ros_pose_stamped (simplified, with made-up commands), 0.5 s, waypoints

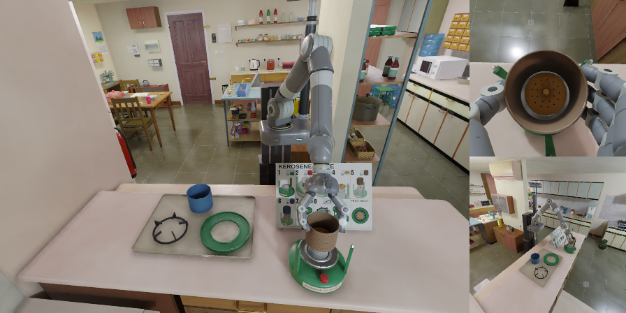R 724 50 1148, 62 -8 -78, -13 -99 0, 96, tips 0 -63 176, 30 51 178, 0 57 178, -30 52 178. Base. Camera 1284 -190 1761, -86 -6 -51, -3 100 -7
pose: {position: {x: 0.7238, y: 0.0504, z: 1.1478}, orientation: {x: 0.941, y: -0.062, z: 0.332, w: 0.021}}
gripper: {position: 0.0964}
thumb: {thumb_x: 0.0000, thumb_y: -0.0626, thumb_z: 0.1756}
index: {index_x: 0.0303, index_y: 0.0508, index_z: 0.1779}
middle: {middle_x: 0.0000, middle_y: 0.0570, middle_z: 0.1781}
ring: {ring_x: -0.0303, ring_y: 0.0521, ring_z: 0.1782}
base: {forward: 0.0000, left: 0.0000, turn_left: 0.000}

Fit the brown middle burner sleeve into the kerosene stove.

pose: {position: {x: 0.7242, y: 0.0499, z: 1.0974}, orientation: {x: 0.940, y: -0.063, z: 0.334, w: 0.022}}
gripper: {position: 0.0814}
thumb: {thumb_x: 0.0000, thumb_y: -0.0446, thumb_z: 0.1758}
index: {index_x: 0.0303, index_y: 0.0402, index_z: 0.1771}
middle: {middle_x: 0.0000, middle_y: 0.0482, middle_z: 0.1780}
ring: {ring_x: -0.0303, ring_y: 0.0413, ring_z: 0.1773}
